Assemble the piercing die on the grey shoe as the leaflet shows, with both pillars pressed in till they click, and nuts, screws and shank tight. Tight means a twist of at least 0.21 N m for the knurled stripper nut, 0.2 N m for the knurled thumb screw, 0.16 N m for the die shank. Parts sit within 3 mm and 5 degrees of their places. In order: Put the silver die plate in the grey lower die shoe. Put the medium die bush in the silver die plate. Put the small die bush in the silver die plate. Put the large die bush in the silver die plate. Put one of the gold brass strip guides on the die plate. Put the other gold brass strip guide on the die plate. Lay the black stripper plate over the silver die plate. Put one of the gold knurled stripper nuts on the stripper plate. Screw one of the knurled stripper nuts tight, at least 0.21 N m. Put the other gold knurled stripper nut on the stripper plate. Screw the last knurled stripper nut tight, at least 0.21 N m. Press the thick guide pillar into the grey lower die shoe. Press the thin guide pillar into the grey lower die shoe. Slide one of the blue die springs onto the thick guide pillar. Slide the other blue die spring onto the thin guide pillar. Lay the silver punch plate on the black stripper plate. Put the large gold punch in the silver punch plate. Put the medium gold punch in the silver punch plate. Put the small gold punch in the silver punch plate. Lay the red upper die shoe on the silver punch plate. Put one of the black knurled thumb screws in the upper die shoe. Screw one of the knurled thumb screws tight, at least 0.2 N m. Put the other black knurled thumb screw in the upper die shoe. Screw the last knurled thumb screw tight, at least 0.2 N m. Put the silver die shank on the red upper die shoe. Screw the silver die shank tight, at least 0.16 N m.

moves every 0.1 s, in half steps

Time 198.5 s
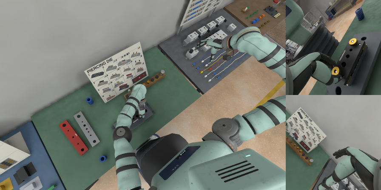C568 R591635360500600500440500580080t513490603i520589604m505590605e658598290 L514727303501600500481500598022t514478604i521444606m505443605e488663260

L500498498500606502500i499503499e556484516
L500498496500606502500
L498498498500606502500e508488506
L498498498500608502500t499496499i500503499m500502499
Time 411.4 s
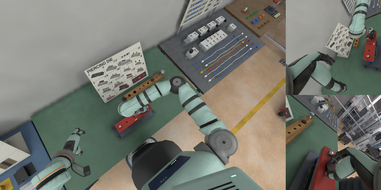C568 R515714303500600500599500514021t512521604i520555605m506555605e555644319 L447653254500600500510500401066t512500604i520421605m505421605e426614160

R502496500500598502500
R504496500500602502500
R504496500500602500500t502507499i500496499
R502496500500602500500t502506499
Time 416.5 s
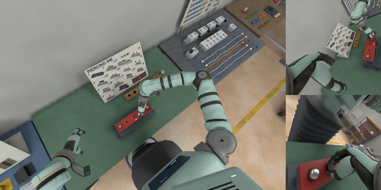C568 R515714304500600499467499405017t509525603i521554605m504556605e587644327 L447653254500600500510500401066t512500604i520421605m505421605e426614161

Rt515529486
R504498500
Rt513527488m500483492
Rt507514496i498493498m500491497
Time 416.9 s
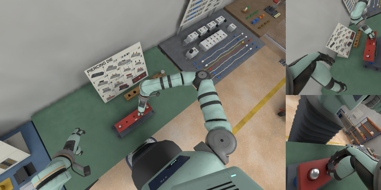C568 R515714304500600499468499405017t510525604i521554605m504556605e587644327 L447653254500600500510500401066t512500604i520421605m505421605e426614160

Rt499500500i500501500m500499500
Rt499499500m500501500
Rt499499500i500502500m500501500
R502498500t500498500i500502500m500501500
Rt500497500i500503500m500502500
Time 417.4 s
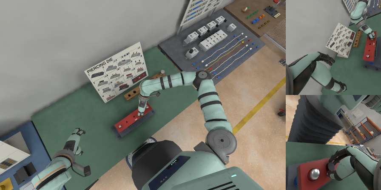C568 R515714304500600499467499406022t508523604i522556605m504559606e587644327 L447653254500600500510500401066t512500604i520421605m505421605e426614160

Rt502494500i499506500m500505499
Rt503495500m501505499
Rt503497500i499503500m501502499
Rm501499500
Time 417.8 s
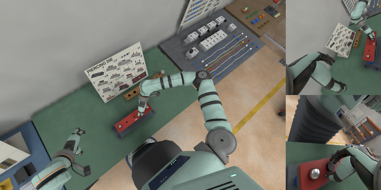C568 R515714304500600499467499406032t511517604i521562605m505564605e587644327 L447653254500600500510500401066t512500604i520421605m505421605e426614160

R500496498502492502500t502500500
R498496498502476502500
R498498498502456500500
R500498498500436500500t500500501
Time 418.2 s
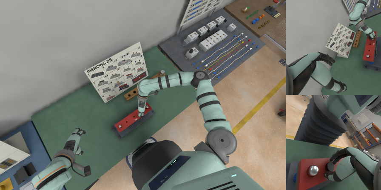C568 R515714304499600500485500401032t513517604i520562605m506562605e583645327 L447653254500600500510500401066t512500604i520421605m505421605e426614160

R500498498500426500500
R500498498502424500500e434498487
R502496498502444498500
R502496498500474498500
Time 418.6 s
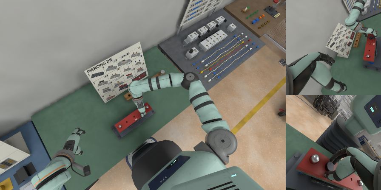C568 R514714304500600500535500406032t512517605i520562605m506562605e571645325 L447653254500600500510500401066t512500604i520421605m505421605e426613160

R504498500500494500500
Rt500502500
R504498500t500506500i500495500m500495500
hold
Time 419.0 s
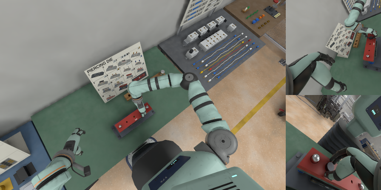C568 R515714304500600500538500407029t513519605i520561605m506561605e571645325 L447653254500600500510500401066t512500604i520421605m505421605e426613160

Rt500506500i500495500m500495500
Rt500505500i500495500
Rt500500499i500495500m500500499
Rt501509497i499497499m500496498
Rt502521492i498492497m499490496
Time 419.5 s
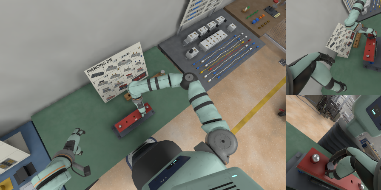C568 R514714304500600500537500407021t513522605i521556606m506558605e571645325 L447653254500600500510500401066t512500604i520421605m505421605e426613160

Rt503529488i498488495m499486495
R502496500500510500500t502523492i498490497m499489497
R502496500500524500500i498490497
R502496502500532500500t503523492i498489497m500489496
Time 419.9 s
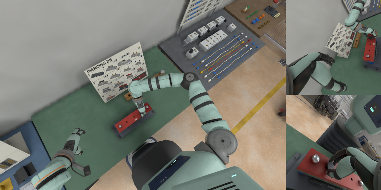C568 R514714304500600500530500404018t512525604i520556605m505557605e572645325 L447653254500600500510500401066t512500604i520421605m505421605e426613160

R502496504500534500500t504525490i498488496m500487495
R502496504500534500500t506528488i498486495m500485493
R502496502500536500500t508529487i497485495m499483493
R502496502500536502500m499482492
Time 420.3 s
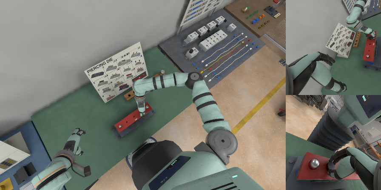C568 R515714304500600500504500400017t507526604i521555605m506558605e578645326 L447653254500600500510500401066t512500604i520421605m505421605e426613160

R502496502502536502500t511528487e530490506
R502496500500536500500t513528487
R502496502500538500500
R502496502500528502500t516529487
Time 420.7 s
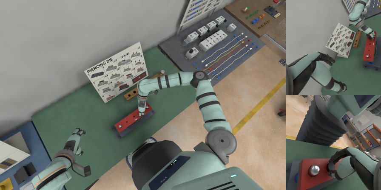C568 R515714304500600500478500402017t504527603i521554605m507558605e585644327 L447653254500600500510500401066t512500604i520421605m505421605e426614161

R502496502500514502500
hold
Rt518529486m498481491
R502498500500500500500
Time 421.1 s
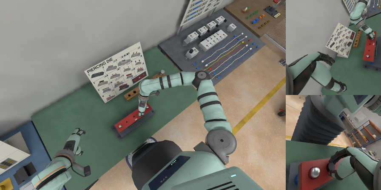C568 R515714304500600499473499404017t504527603i521554605m507559605e586644327 L447653254500600500510500401066t512500604i520421605m505421605e426614161

Rt520529486
hold
hold
Rt521530485m497481492
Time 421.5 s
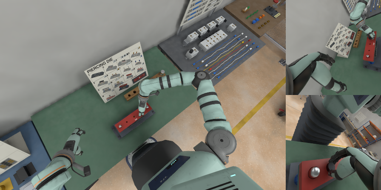C568 R515714304500600499474499403017t505527603i521554605m507558605e586644327 L447653254500600500510500401066t512500604i520421605m505421605e426614161

R502498500500500500500
hold
hold
Rt507525488i498488495
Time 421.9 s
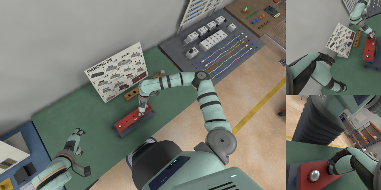C568 R516714303500600499475499403000t526547595i518548603m504553604e586644327 L447653254500600500510500401066t512500604i520421605m505421605e426614161

Rt492509496i499491497m501486495
Rt491505499
R504496506i499491497
Rt495506497m499486494
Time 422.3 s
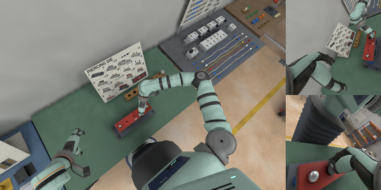C568 R515714303500600499475499403000t525548596i518548603m506552604e586644327 L447653254500600500510500401066t512500604i520421605m505421605e426614161

Rt494502499i499493498m499489495
Rt492487504i500503501m500498498
Rt492472508i501512503m500507501
Rt491468508i501515503m500510501
Rt491472506i502514501m500509500
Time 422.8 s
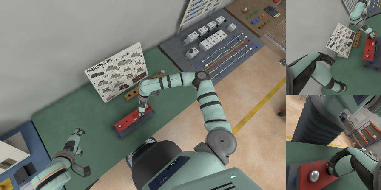C568 R516714303500600499474499403009t522535599i519557606m505557605e586644327 L447653254500600500510500401066t512500604i520421605m505421605e426614161

Rt489474504i501506500
Rt493490501m500502500
Rt498499501i500499500
R500496496502494500500t500504501i500498499m500499500
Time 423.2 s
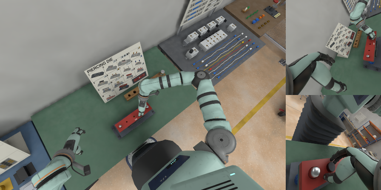C568 R515714304500600499474499403037t512513604i520563606m505563605e586644327 L447653255500600500510500401066t512500604i520421605m505421605e426614161

R496496496502478500500m500499500
R496496496502458500500
R498498498502442500500
R500498500500436500500
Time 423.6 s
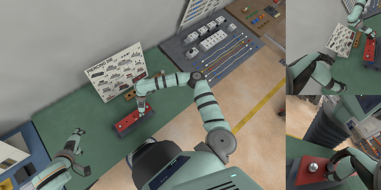C568 R515714304500600500503500400032t513516605i520561605m505562605e579645326 L447653254500600500510500401066t512500604i520421605m505421605e426614161

R500498500500434500500e444498490
R502498498500450500500
R502496498500478500500
hold
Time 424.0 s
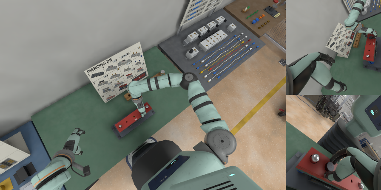C568 R514714304500600499537500407032t513517605i520561605m505562605e571645325 L447653254500600500510500401066t512500604i520421605m505421605e426614160

R504498498502500500500
Rt500505500i500496500m500495500
hold
Rt500505500i500496500m500495500
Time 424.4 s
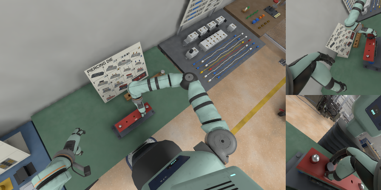C568 R514714304500600500537500407026t513520605i520559605m505558605e571645325 L447653254500600500510500401066t512500604i520421605m505421605e426614160

Rt500505500i500496500m500495500
Rt500500499i500496500m500495500
Rt500501500i500501500m500499500
Rt501514496i499495498m500495497
Rt502526491i499490497m500490495
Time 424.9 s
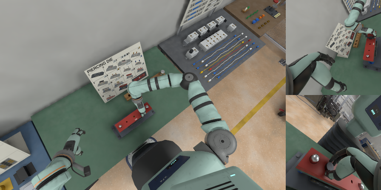C568 R514714304500600500537500407022t513521605i520556605m505556605e571645325 L447653254500600500510500401066t512500604i520421605m505421605e426614160

Rt503532486i498486495m499486493
Rt503530487
R504496500500508500500t503530487i498485495m499485494
R502496500500522500500
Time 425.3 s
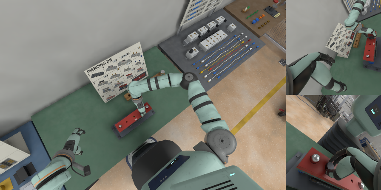C568 R514714304500600500535500406018t513524604i519556605m504555605e571645325 L447653254500600500510500401066t512500604i520421605m505421605e426614160

R502496502500532500500
R504496504500536500500
R504496504500536502500
R502496502500534502500
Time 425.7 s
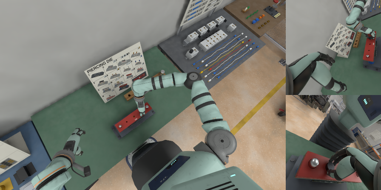C568 R515714304500600500510500401017t509525603i521555605m504556605e577646326 L447653254500600500510500401066t512500604i520421605m505421605e426614160

R504496502500536500500
R504496502500536500500t510528488m500483492
R502496502500536500500e526488504
R502496502500536502500t514527488
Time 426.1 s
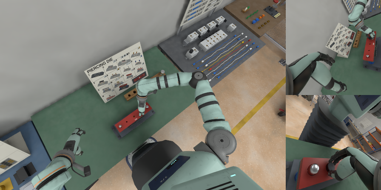C568 R515714304500600500484500401016t504526603i521553604m505557606e583645327 L447653254500600500510500401066t512500604i520421605m505421605e426614161

R502496502502528502500
Rt517528488
Rt518528488m499481491
Rt519528488
